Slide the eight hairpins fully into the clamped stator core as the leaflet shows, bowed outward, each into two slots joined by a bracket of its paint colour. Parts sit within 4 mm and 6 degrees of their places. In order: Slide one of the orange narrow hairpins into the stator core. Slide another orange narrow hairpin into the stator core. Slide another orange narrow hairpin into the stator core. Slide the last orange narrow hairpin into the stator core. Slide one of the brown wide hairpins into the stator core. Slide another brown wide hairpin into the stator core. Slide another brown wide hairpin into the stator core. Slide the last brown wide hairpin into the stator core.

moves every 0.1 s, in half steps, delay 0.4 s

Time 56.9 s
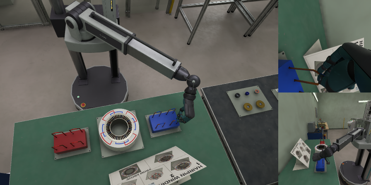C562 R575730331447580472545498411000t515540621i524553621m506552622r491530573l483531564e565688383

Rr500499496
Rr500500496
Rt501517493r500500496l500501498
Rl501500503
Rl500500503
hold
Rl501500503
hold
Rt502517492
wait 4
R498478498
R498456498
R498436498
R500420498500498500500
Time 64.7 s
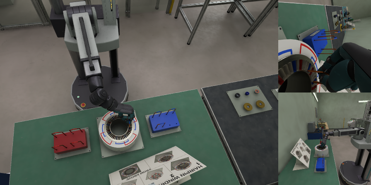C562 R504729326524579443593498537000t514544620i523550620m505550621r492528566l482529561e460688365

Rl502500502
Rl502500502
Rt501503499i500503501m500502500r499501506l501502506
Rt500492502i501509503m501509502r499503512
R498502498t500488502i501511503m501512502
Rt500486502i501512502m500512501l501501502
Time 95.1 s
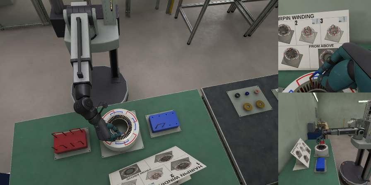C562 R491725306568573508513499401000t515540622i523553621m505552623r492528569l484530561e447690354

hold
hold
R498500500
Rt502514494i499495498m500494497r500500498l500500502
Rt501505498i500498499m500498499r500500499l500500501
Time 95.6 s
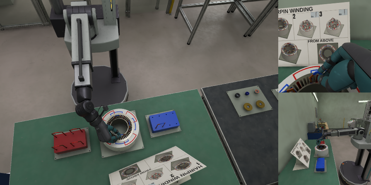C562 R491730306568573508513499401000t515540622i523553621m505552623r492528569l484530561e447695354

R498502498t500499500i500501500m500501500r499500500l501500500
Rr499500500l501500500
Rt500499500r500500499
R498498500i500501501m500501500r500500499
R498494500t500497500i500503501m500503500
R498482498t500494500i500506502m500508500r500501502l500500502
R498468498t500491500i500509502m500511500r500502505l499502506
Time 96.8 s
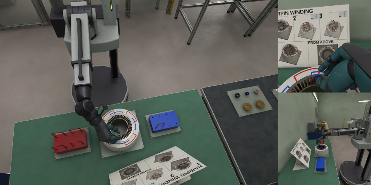C562 R491725306567573507512499401018t514531622i523563623m505564623r492530573l483530564e447689355

R606492536500500500500l500501502
R604500536i500501500l500501502
R598502531l500501502
R587506529500500500500l500500502
R577512526
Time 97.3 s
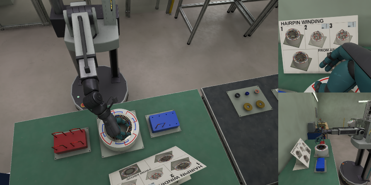C562 R508715312567574508512499401032t515524622i524570623m506571623r491531577l482532568e464682360

R563518521
R549522515
R535524512500498500500
R524524507
R510516503500500500500
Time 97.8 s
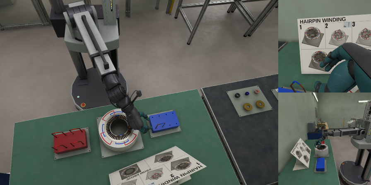C562 R533717320567574508512499401033t515524622i524571623m506571623r491531578l482532570e483684366

R502504500
hold
hold
R510514501t500502500i500498500m500498500
R520528503t500506500i500494500m500494500
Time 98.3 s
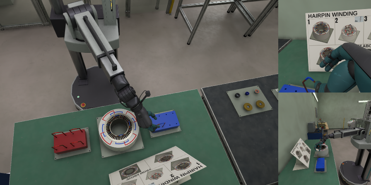C562 R540722323566574508513499401033t515524622i524571623m506571623r491531578l482532570e488688368

R524532503
R522530501t500505500i500494500m500494500
R520526501t500504500i500494500m500494500
R514518501t500504500i500494499m500494500
R506510500t499505500i500495499m500494500
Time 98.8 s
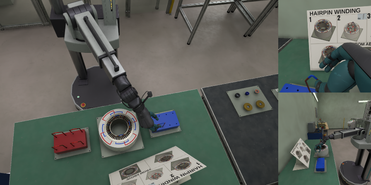C562 R544727324567574508513499401023t515528622i524566623m506567623r491531578l482532570e491691368

Rt499505500i500496499m500494500
Rt500504500i500499500m500494500
Rt500505500m500494500
Rt500505500
Rt500505499i500497499
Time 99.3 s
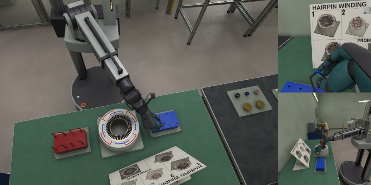C562 R547731324566574508513499401008t515535622i524558622m506557623r491531578l482532570e494695368

Rt500500499i500495499m500499499
hold
Ri500497499
Rt501505499i499500500m500497499
Rt501512496i499497499m500494498r500499497l501500498
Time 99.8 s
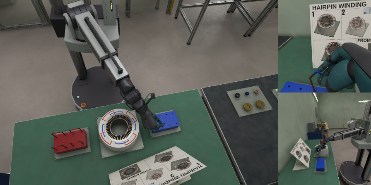C562 R547731324566574508513499401001t515539622i524556621m506553624r491531578l482532570e494695368

Rt502518493i498494498m499491496r500499496l501499496
Rt502518492i498492497m499490495r500499496l502499496
Rm499489494r500499496l502499496
Rr500499496l501500496
Rm497490495r500499496l501499496
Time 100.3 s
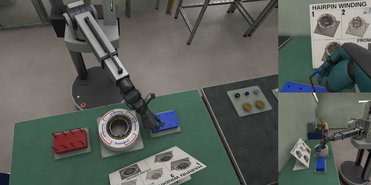C562 R547731324566574508513499401000t515540622i523554621m507552623r491531576l482532568e494695368

Rr500499496l501499500
Rm497493496
hold
hold
hold
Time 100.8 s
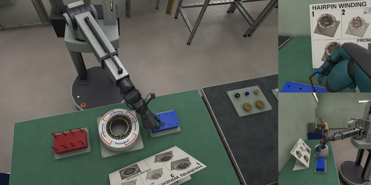C562 R547731324566574508513499401000t515540622i523553621m507552623r492529571l484530562e494695368

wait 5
R498478498
R498454498
R498434498
R500420498
R500400498500508500500
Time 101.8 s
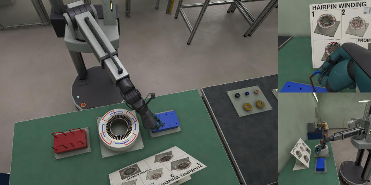C562 R547731324566574508513499401000t515540622i523553621m506553623r492529571l484530562e494694368

R496388500500518500500
R486388501500534498500
R472400501500548498500
R438434499498554500500
R410468495498556500500
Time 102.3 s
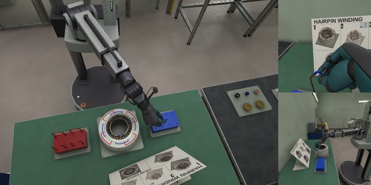C562 R547709324566575505509499400000t515541621i523553621m506552623r492529571l484530562e496674370

R394490494498556500500
R392498492500556500500
R390502492500558502500
R392504492500556502500
R392504492500556502500
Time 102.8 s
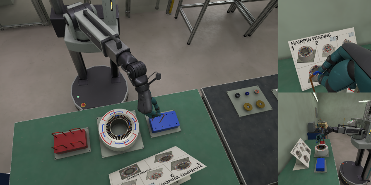C562 R532690323563574475464499407000t515541621i523554621m506552623r492529571l484530562e493662383

R392502492500558502500
R394502490500558502500
R396502491500556502500
R402504489500552502500
R414506489500546502500
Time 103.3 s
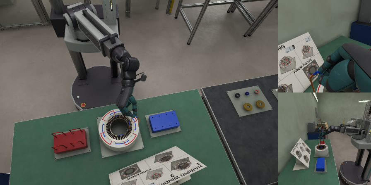C562 R502690321542574447423499436000t515541621i523554621m506552623r492529571l484530562e487662387

R428518492502536502500
R444530493502526502500
R466538494502514500500
R482536497500506500500
R492522500
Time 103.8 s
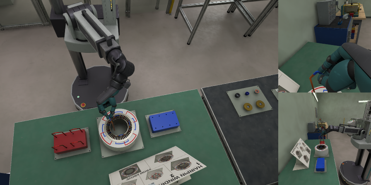C562 R476691319514573434403499478000t515541621i523554621m506552623r492529571l484530562e483663381

R496506498
R498502498502502500500
hold
hold
hold
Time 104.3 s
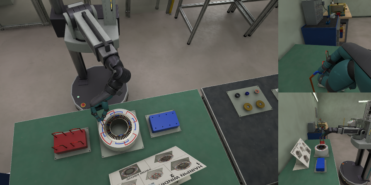C562 R470698318508574433401498487000t515541621i523554621m506552623r492529571l484530562e481668379

hold
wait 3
R510506503500500502500
R522512507498500504500
R527514511498502506500
R525512511498502506500
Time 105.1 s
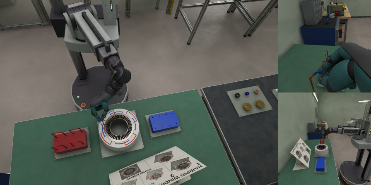C562 R470698318507574433401498488000t515541621i523554621m506552623r492529571l484530562e481668379

R522510509
R516508505500502502500
R508504502
hold
hold
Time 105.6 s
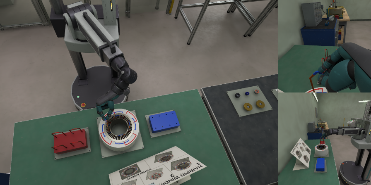C562 R476701321503573432401494489000t515541621i523554621m506552623r492529571l484530562e488672382

hold
R496502498
R494504496
R494506496500500498500
R494506496
R494506496
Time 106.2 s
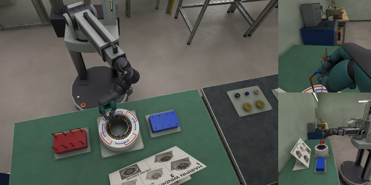C562 R478702322502573432401493490000t515541621i523554621m506552623r492529571l484530562e490673382

R496508498
R498508498
R498508498
R498506498
hold
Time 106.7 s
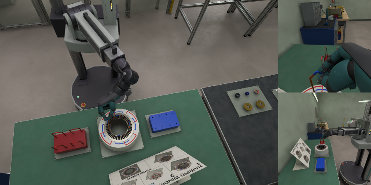C562 R477704321503573432401494490000t515541621i523554621m506552623r492529571l484530562e489674381

hold
hold
R498518500
R498536500
R498554498
R498562498
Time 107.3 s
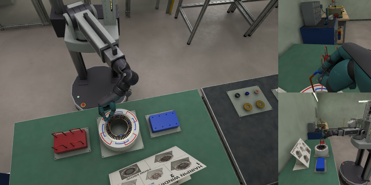C562 R477705321503573432401494490000t515541621i523554621m506552623r492529571l484530562e489675381

R498564498
R498562500
R496554500
R498544500
R498532500
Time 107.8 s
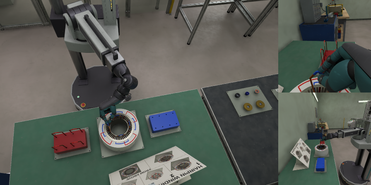C562 R477719321503573432401494490000t515541621i523554621m506553623r492529571l484530562e489687381

R498524500
R498512500
hold
R498500500
hold
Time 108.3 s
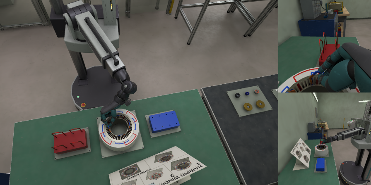C562 R477730321503573432401494490000t515541621i523554621m506553623r492529571l484530562e489696381

Rt501512495i499494498m500494497l500500501
R498500500t500504498i500498499m500498499r500500499
R498502500t500499500i500501500m499500500r500500501l501500500
Rm499501500r500500501l501500500
Rr500500499
R498498500t500499500i500501501m500501500r500500499
R498494500t500497500i500503501m500503500
R498480498t500493500i500507501m500508500r500501501l500500502
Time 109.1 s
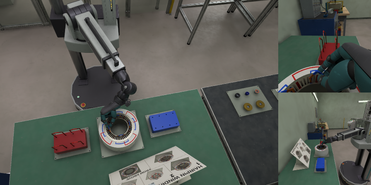C562 R477731321503573432401494490001t515539622i523556621m505554624r492529572l484530562e489696381

R498464498t500490500i500510501m501511499r500501503l499501504
R498448498t500489500i500513501m501512499
R498438498t500489500i500514500m500512499r499501503
R498436496t500489500i500513499m500511500l499502505
R498444496i500508499r500501502
R498468498i500502499r500501502
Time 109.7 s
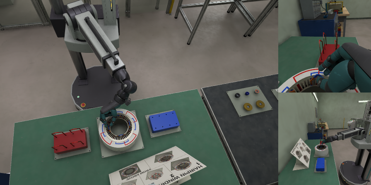C562 R477725321503573432401494490019t515531622i523565623m506564623r492530574l483530565e489690382

Rl500501502
Rm500501500
hold
hold
B497505500
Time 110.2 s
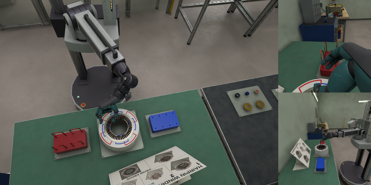C562 R477713321503573432401494490044t515518622i523579623m506577623r491531578l482532570e489681381

B492514500
B486523500
B481531500
B478536500
B477539501
B477539501
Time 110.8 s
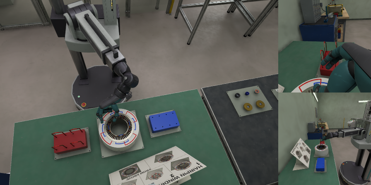C562 R480713323503573432401494490045t515518622i523578623m506578623r491531579l482532570e494681385

B479536500
B482531500
B486523500
B491514500
hold
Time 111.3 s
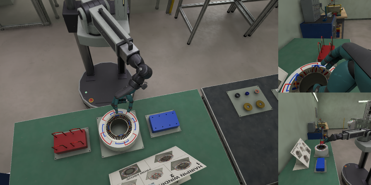C562 R499713338503573432401494489045t515518622i523578623m506578623r491531579l482532570e512681400

hold
hold
hold
R480498491504494500500
R457498482510486503500
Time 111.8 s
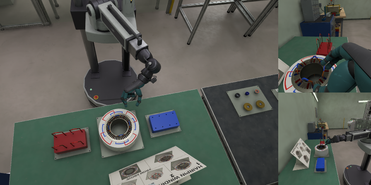C562 R507713344503573432401494490045t515518622i523578623m506578623r491531579l482532570e518681404

R445496477520474503500
R441494475526462505500
R443494475530456510500
R447496475529456514500
R449496475529456516500
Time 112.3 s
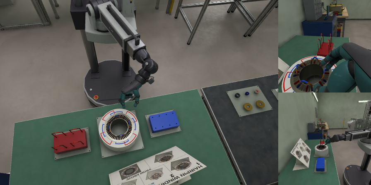C562 R501713342507577436402494482045t515518622i523578623m506578623r491531579l482532570e509679403

R449496475527456515500
R449496473525456519500
R451496475523456521500
R451496475523456523500
R453498477521456525500
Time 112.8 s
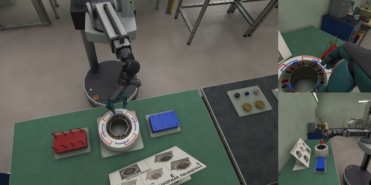C562 R487712337518592465418494443045t515518622i523578623m506578623r491531579l482532570e490671395

R453498477519456527500
R453498477515456527500
R455498478512456529500
R455498480510456531500
R455500480508458530500
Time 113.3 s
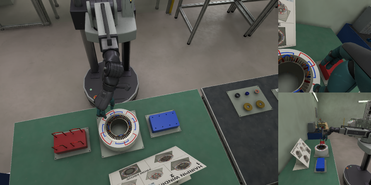C562 R474711331506599491450495414045t515518622i523578623m506578623r491531579l482532570e477667385

R455500482506458530500
R455500482504456532500
R455502482500456532500
R455506484496456532500
R455508486494458530500
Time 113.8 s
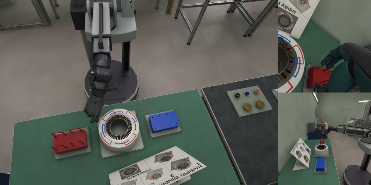C562 R461711326480598499489496401045t515518622i523578623m506578623r491531579l482532570e467666379

R453510485494460528500
R453514483493464526500
R459518486493476518500
R469520488496488508500
R482512493
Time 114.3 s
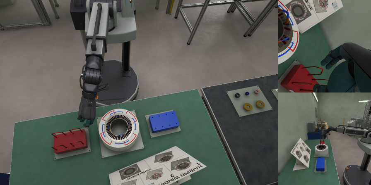C562 R448711321456588484530498405045t515518622i523578623m506578623r491531579l482532570e458670379

R494504498500498502500
hold
hold
R500502498
hold
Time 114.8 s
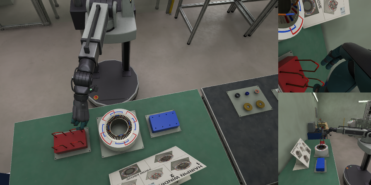C562 R440715318449582473545498411045t515518622i523578623m506578623r491531579l482532570e452675380

hold
R502502498
hold
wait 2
R492522496t500503500i500497500m500497500
R484546493500500498500t500504500i500495500m500495500
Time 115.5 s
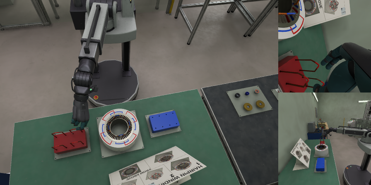C562 R440715318449582473545499411045t515518622i523578623m506578623r491531579l482532570e452675380

R481556489t500504500m500495500
R479554487t500504500i500496500m500495500
R481542489t500503500i500496500m500495500
R484532491t500503500i500496500m500495500
R490516493t500504500i500496500m500495500
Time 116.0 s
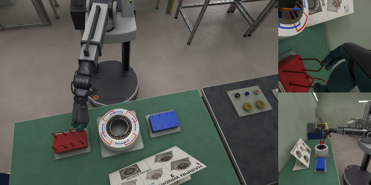C562 R438723317450582473545499411037t515521622i523574623m506573623r491531579l482532570e450681378

R496506498t500504500i500496500m500495500
Rt500504500i500496500m500495500
Rt500504500i500496500m500495500
Rt500504500i500496500m500495500
Rt500504500i500495499m500495500
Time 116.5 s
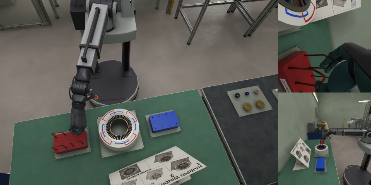C562 R435730315450582473545498411025t515526622i523568623m506565623r491531579l482532570e447687377

Rt500504500i500495499m500495500
Rt500504500m500495500
Rt500504500i500499500m500495500
Rt499504500m500495500
Rt499504500m500497500
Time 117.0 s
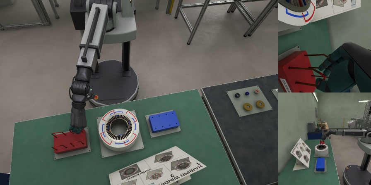C562 R435730315450582473545498411012t515532622i523560622m506557623r491531579l482532570e447687377

Rt500505500i500499500
Rt500500499
Rt500499500i500498500
Ri500496499
hold
